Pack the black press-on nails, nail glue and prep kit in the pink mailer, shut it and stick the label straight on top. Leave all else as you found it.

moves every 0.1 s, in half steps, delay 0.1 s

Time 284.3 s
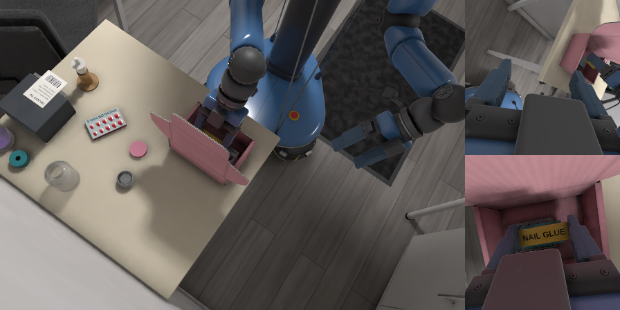C571 R511711327472587459417500556069e531673430 L590690316437574476422441520079e628678403

R500524500 L501498502500500500470
L500500500
R501502502
hold
hold
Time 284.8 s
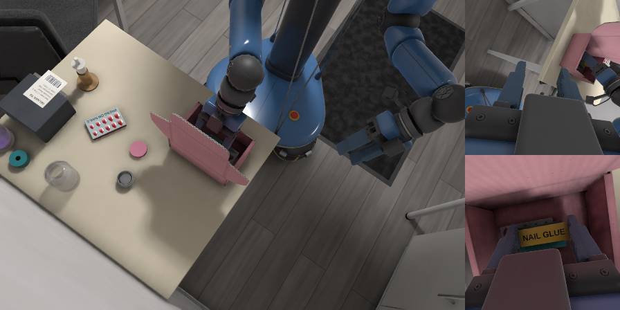C571 R511717327471587459418500557069e531674430 L590690316437574476422441520040e628678403

hold
hold
R500500500500500500513
hold
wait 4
R500484504500498500500 L494500499497506499500
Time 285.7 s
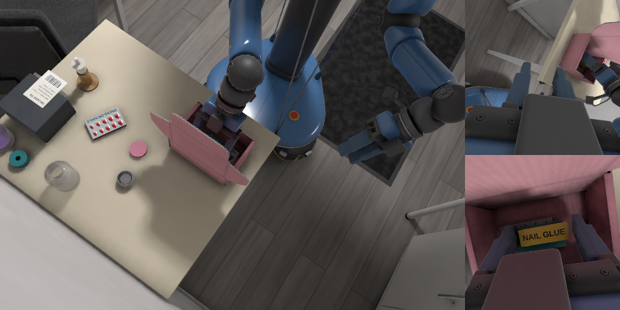C571 R511717327471587459418500557082e531674430 L590690316437574476422441520034e628678403

R502458511500496500500 L485500495494514499500
R496442517497488499500 L477500491491522501500
R485442521496476500500 L472502490488530500500
R476454525497468502500 L469502489486534500500
R470474524497466502500 L466500488486534500500
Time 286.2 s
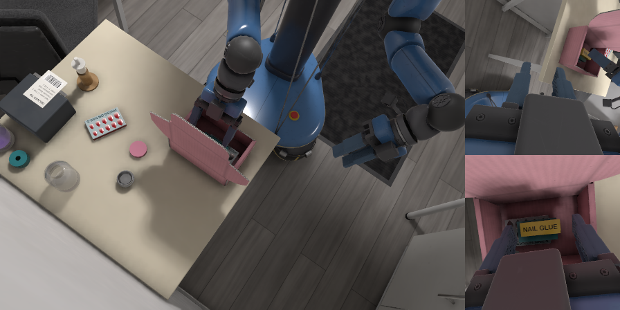C571 R510706330476586455412501548082e530675434 L585690314434573482427443537034e628678398

R464488521496466500500 L467500486487534501500
R460496523497466499500 L467502486485534503500
R451498527497466499500 L465504487485534503500
R437494536496464498500 L465504487485532503500
R432488535496464498500 L465502487484532501500
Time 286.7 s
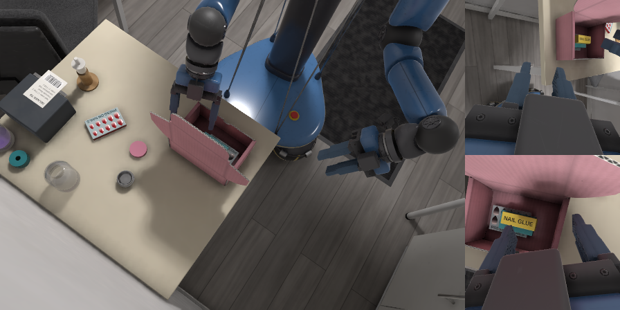C571 R500702337492584446401501517082e527676442 L576691310429570495445449566034e626676388

R436486527496466498500 L465502487484534501500
R447488513494466499500 L464504485485534503500
R461490502494464499500 L464504485485532503500
R473492496494464499500 L464504485485532503500
R480496494494466499500 L464504485485534503500
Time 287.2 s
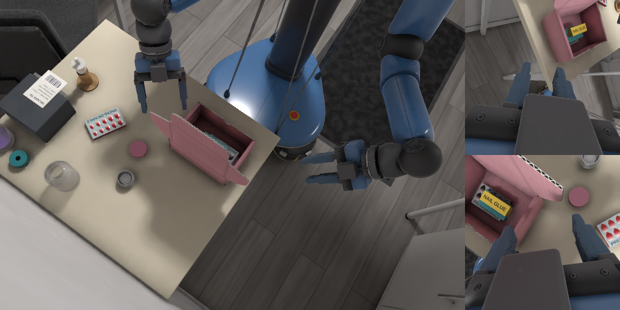C571 R484699343513581443402504482082e519675439 L566692306428569508471460587034e622672378

R481496493494466499500 L464504485485534503500
R482494490494466499500 L462502486485532503500
R483496492494466499500 L464504485484532501500
R486496493494466499500 L464504485482532502500
R486494493494464499500 L464504485483532504500
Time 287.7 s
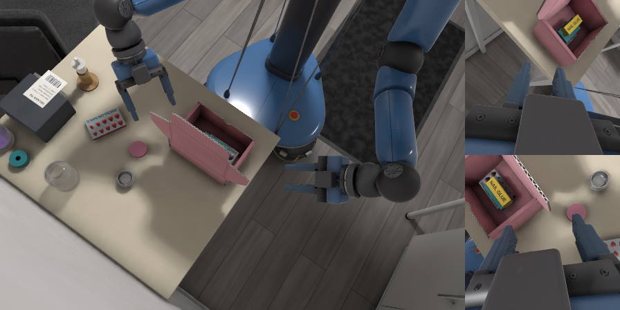C571 R479698341533578447413503451082e509671432 L555694302431570521502473596034e616666366

R486494493494464499500 L466504484485532503500
R486494493494466499500 L466502484485534503500
R486494493494466499500 L467502486483534504500
R487494494496470498500 L469504485483532504500
R490494499497478499500 L469504485486532504500
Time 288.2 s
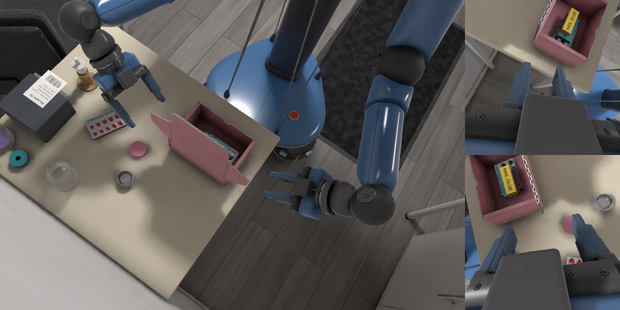C571 R475697338551574457435501424082e498663422 L546695297437571531534489593034e609656355

R494496502497486499500 L472502487486528504500
R498498501 L480502491488522503500
L488500496494514502500
L495498496498506501500
hold
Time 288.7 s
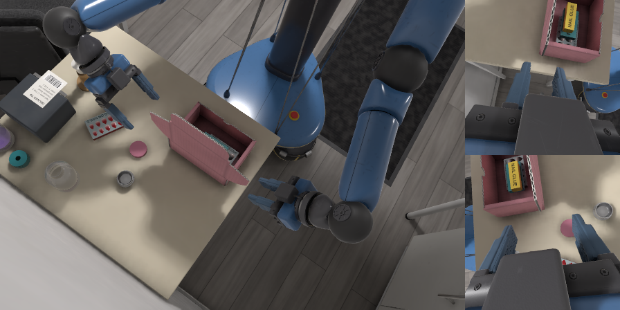C571 R473696338557573462444500417082e494659419 L539696294443573538555500583034e602645346

R500500500
hold
hold
R510500493500500500460 L482502512500500500488
R522502486500500500460 L463504524
R529502482500500500460 L458504527500502500500
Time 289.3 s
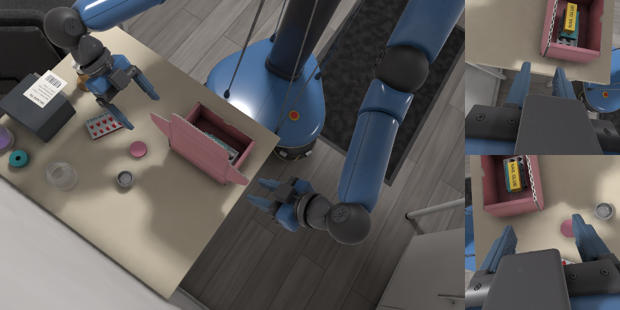C571 R474696337557573462444500417082e494659419 L537696295443573538556500583034e601645346

R530502480500502500500 L464502521
R527502483500502500460 L477500512
R522502486500500500460
R512500492500500500500
hold
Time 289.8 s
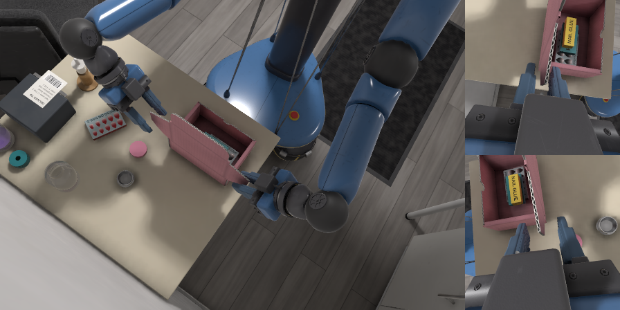C571 R481697333556573462444500417042e498660417 L529697300444573539557500582022e598646348

hold
hold
hold
hold
hold
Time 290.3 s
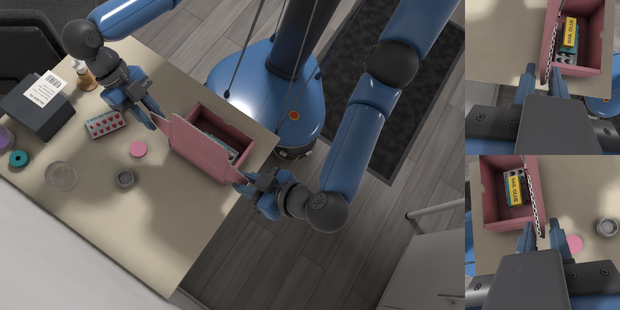C571 R481697332556573461443500418022e498660417 L530697300444573539557500582022e598646348

hold
R501500502500500500484 L500500500500500500484
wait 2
R502498499
R502498499500500500497
L501498502498500501497
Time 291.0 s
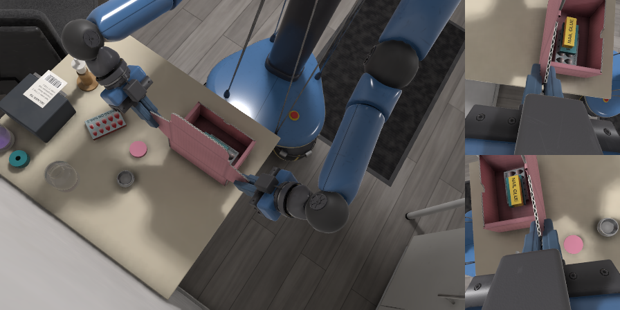C571 R482697332556573462443500418007e498660417 L530697299444573539557500582007e598646348

R501498502500502500500
R502498503500510500500 L500500504500490500500
R504500507500520500500 L503500508500478500500
R508500509500530500500 L505500511500470500500
R511498510500536500500 L506498513500466500500
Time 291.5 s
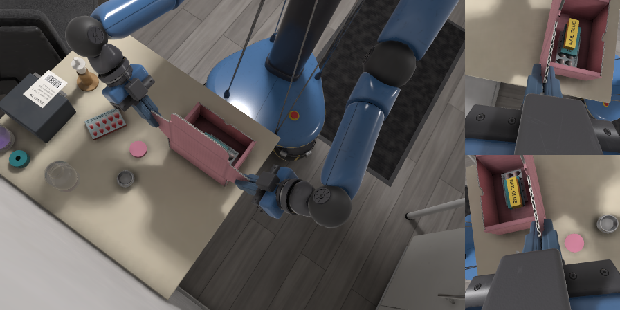C571 R482697333553573457437500422006e500663420 L530697300440573534550500587006e600651352

R513498509500536500500 L506498513500464500500
R512500507500536500500 L503500512500462500500
R512502507500538500500 L500502514500462500500
R513500506500538500500 L498502516500464500500
R514500503500536500500 L497500514500464500500
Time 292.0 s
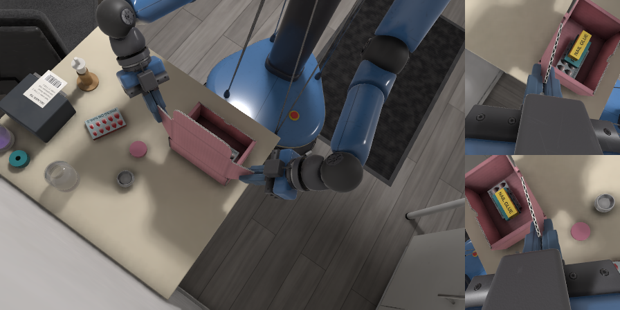C571 R484697336535573442414500449006e511671432 L532697303432573511517500599006e607664368

R516500502498536501500 L497500514500464500500
R517500504498536501500 L498500516498464501500
R517500504497536502500 L496502517497462502500
R516502502495536503500 L495502515497462502500
R517502501494538502500 L495502515497464502500
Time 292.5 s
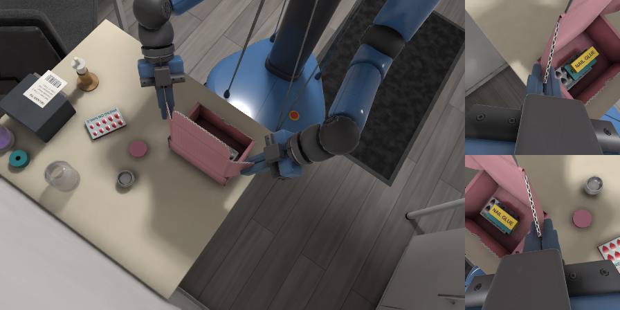C571 R488697337512573432402499482006e521676442 L531697307432572486481501598006e611672382

R516502499494536502500 L495502515496464505500
R516502499492536503500 L495504515494464506500
R516504502491536504500 L495504515491466508500
R516506502487534506500 L495506515490466511500
R516506502486534504500 L495506515491466513500
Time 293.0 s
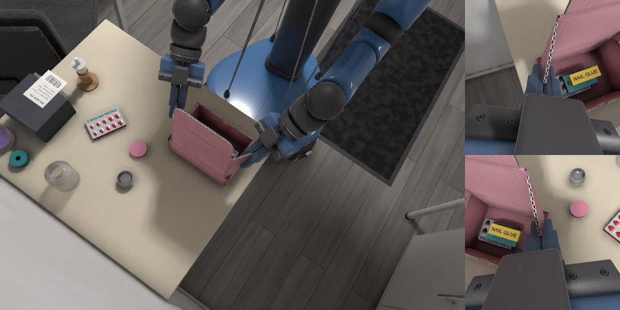C571 R492697337485568428402497518006e529678452 L531697311438568460448504586006e616676395

R516506502484532505500 L495508515491468513500
R514508500481530507500 L494510513488470515500
R514510500477528508500 L497512514483472518500
R514512503475524509500 L499514513481476519500
R512514504473520510500 L499516513480480520500
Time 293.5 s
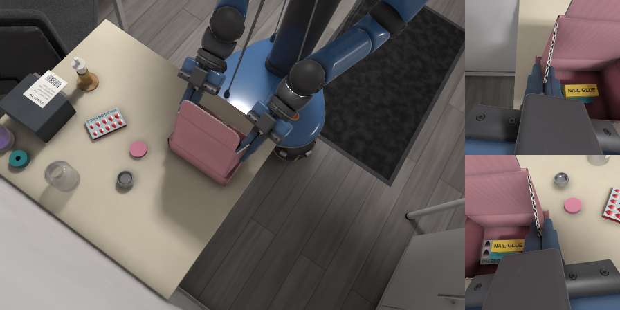C571 R496700338458553426412497547006e532678459 L530699315446553435424503565006e621678405

R508514505470514512500 L502516511476486522500
R506514506470506517500 L503516508474494522500
R504514507476500515500 L502516506478500517500
R503510505484498513500 L502512506483504511500
R501504502493498507500 L502508503
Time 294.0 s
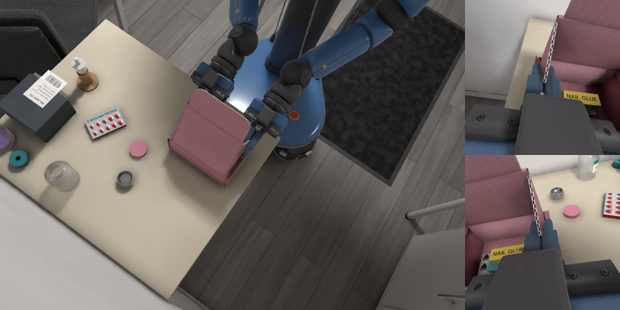C571 R498704339446527421417500556006e532678465 L530703317445527421418500557006e627678410

hold
L500502500500500500500
hold
R500500500
hold
hold
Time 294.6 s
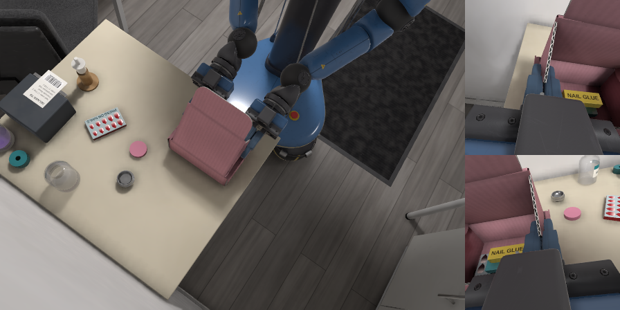C571 R498704340446523419417499556006e532678466 L530704318444522420418501558006e627678410

R500498500500500500527
hold
hold
R500500500
hold
hold
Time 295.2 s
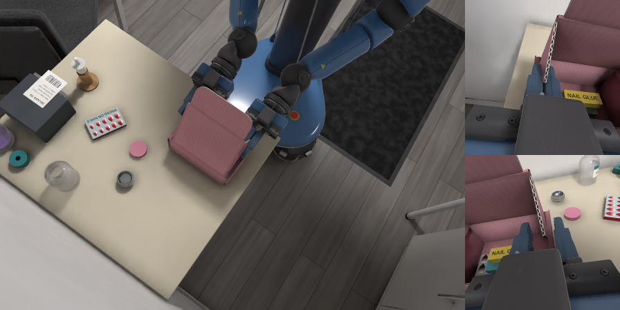C571 R498704340446523419417499556033e532678466 L530704318444522421419501558006e627678410

R502498503
R516490521504498502500
R529480541509494506500
R534470545518490512500
R532464539524486515500
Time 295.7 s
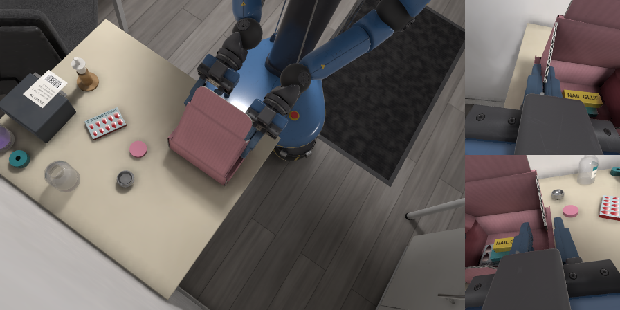C571 R503701346447525419415493553033e532678471 L530704318444522421419501558006e627678410

R526464526526484519500
R520464516526484519500
R515466509526484519500
R515468505526482519500
R513468501525480517500
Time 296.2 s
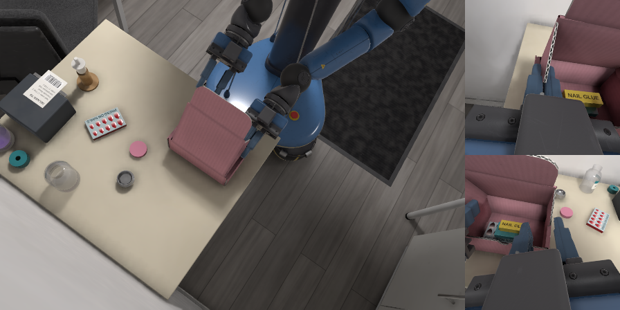C571 R509691351455537419412467534033e531676478 L530704318444523421419501558006e627678410

R512466500525480517500
R511464498526480519500
R511462495526480519500
R512458492525482517500
R512454485526482514500
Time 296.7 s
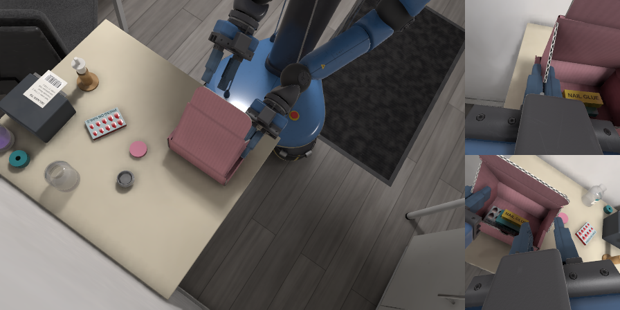C571 R512681351463550422415447507033e532677473 L530704318444523421419501558006e627678410

R513450475527482516500
R511452469527482516500
R509458466527482516500
R504466466528482518500
R504472469526482519500
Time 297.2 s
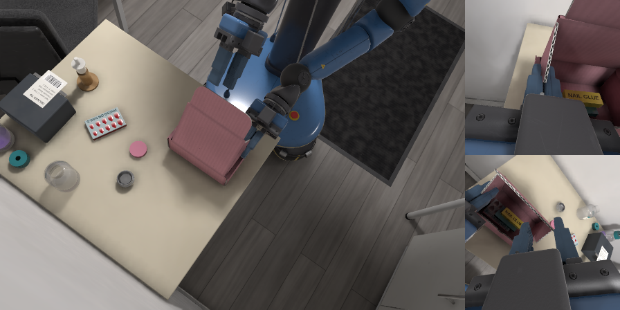C571 R515669343467564430426437478033e532678452 L530704318444523421419501558006e627678410

R503474472525482517500
R503476475525482517500
R500476474526482519500
R502478473525482517500
R502486473524482515500
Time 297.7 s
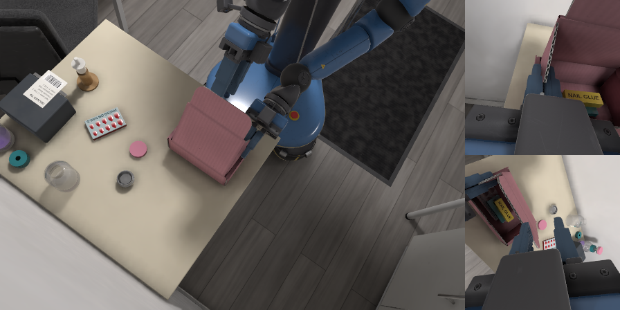C571 R516662336466574442444435450033e533673430 L530704318444523421419501558006e627678410

R495514474520484513500
R492544477517490508500
R497566488514494500500
R504578502515498493500
R505580508518500488500
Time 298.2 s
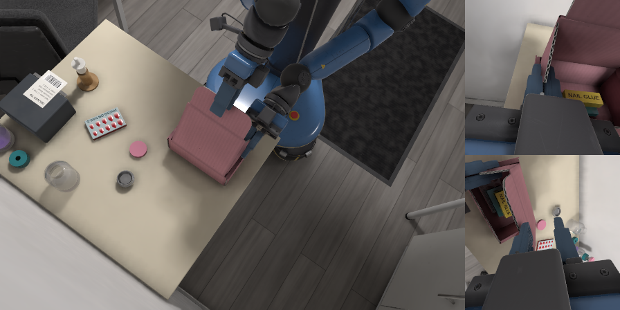C571 R516672330467582452454442433033e533670423 L530704318444523421419501558006e627678410

R503580505521500484500
R495574496514500489500
R489560486
R490546488502500499500
R493536493
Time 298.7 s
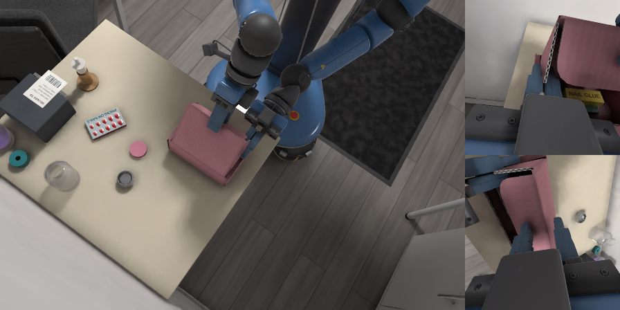C571 R515689330474589462450454426033e532671424 L530705317444523421418501558006e627678410

hold
R499510498500502500497
hold
hold
hold
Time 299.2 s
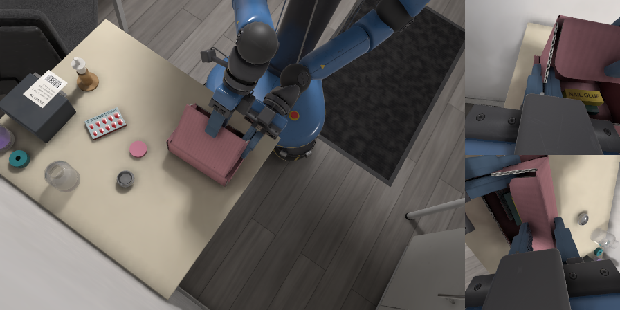C571 R514692329474589463450454427034e531671424 L530704317444523420418501558006e627678410

hold
hold
L500498500500500500510
hold
hold
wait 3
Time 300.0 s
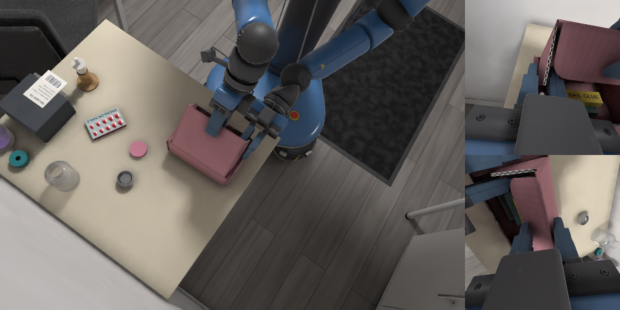C571 R515692329474589463450454427033e531671424 L530704317444523420418501558016e627678410

L509500511
L523494533
L537486543502502496500
L546480537509506492500
R501502502498500501500 L543482522513508491500
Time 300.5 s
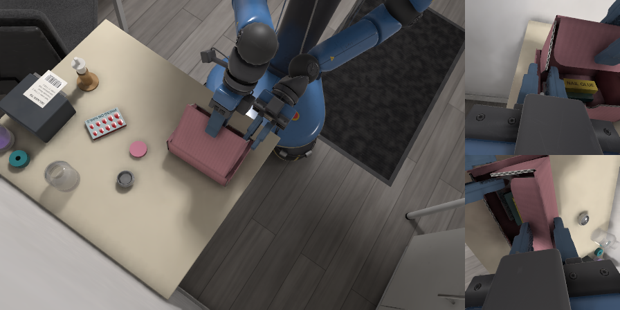C571 R515693329474589463450455427033e531671424 L536702324443525421419502559016e634678414

R499502503497500502500 L523490506508506495500
hold
hold
R501506502493500504500 L508496495507506493500
R504510507488500508500 L516488492514512489500
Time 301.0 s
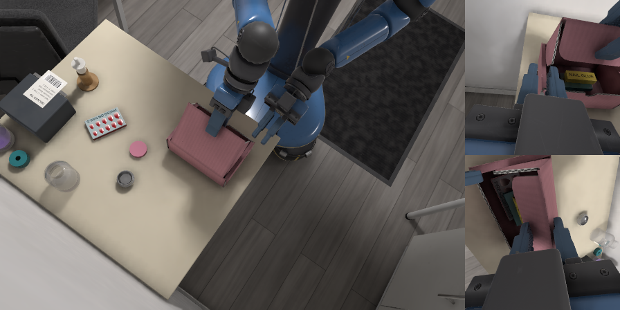C571 R515693329473588461451452427032e532672426 L541700326442533426422501562016e638678419

R507516510482502512500 L516482492516518487500
R508520512475502516500 L511482491516524485500
R508524512473500517500 L501480490516528485500
R508524512474500519500 L492478491514530484500
R507524510474500519500 L485478491510532486500
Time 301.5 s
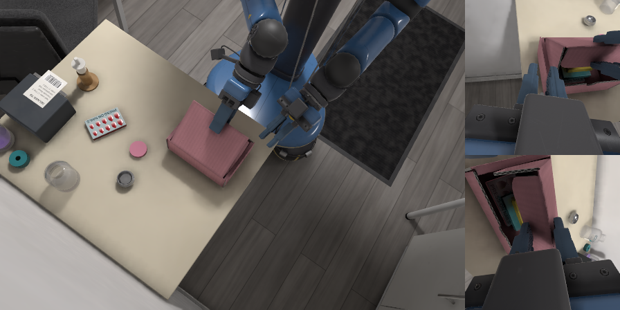C571 R517698332461573444458432440033e533676439 L544695323434551445436500577016e634678417

R505524508473500517500 L482480490510532486500
R504522507476500515500 L478484492509532487500
R505518504482500512500 L472486494506532487500
R504510502490500507500 L467492497506532487500
L462498501505532490500
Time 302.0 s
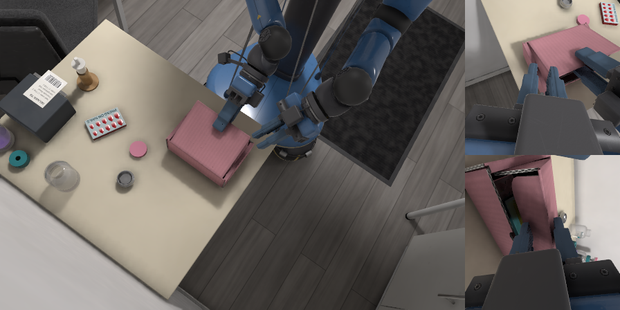C571 R518703334452554431469416455033e533678452 L538690321428563471463501593016e623678403

L456504505503534491500
L449510509502534492500
L452516510502532492500
L460520512500526493500
L474524512500518496500
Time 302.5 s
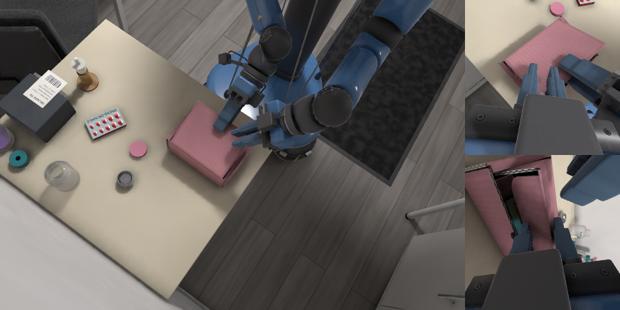C571 R518703334452554431469416456033e533678453 L525693323429570495494500600016e613674389

L493526512
L504518507
L504508502
hold
R499498498498500501500 L501504502
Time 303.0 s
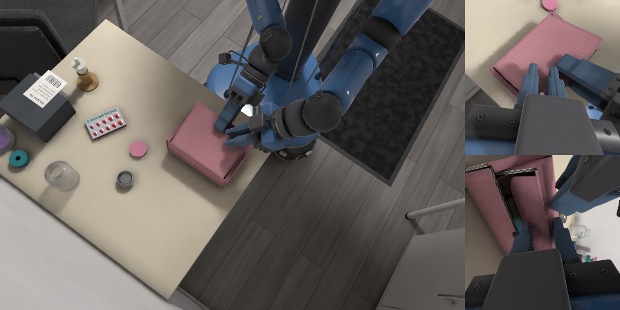C571 R518703334452554431469416455032e533678453 L523697325429570499499500600016e611674388

hold
hold
hold
R500484522500498500509
R493470545497496499500
R463470553497494499500
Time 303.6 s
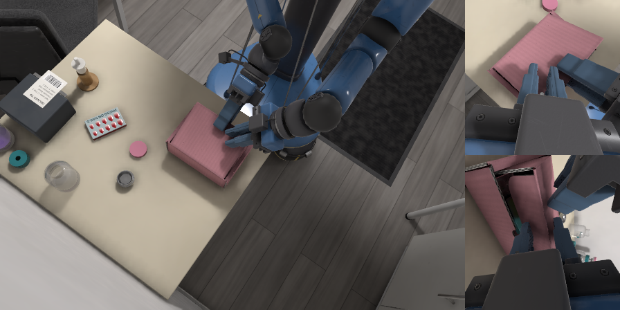C571 R518702336452554431470416455032e533678455 L523697325429570499499500600016e611674388

R431478552497494499500 L501504502
R412488545497494499500 L500518500500498500500
R405494537496492498500 L498532501500494500500
R403496534496492498500 L498536501
R403496534497494499500 L501534502
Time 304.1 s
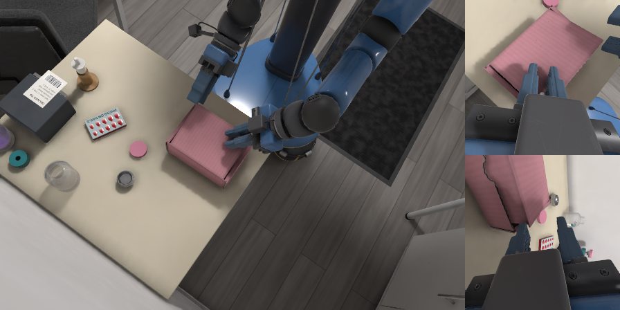C571 R500697349458553426471415456041e533678471 L523701325429570498497500600017e612674389

R405494537497496499500 L502530503
R408492542496496498500 L501524502
R411492546496496498500 L501514502
R410490549497496499500 L501502502
R409490547496496500500 L502486499
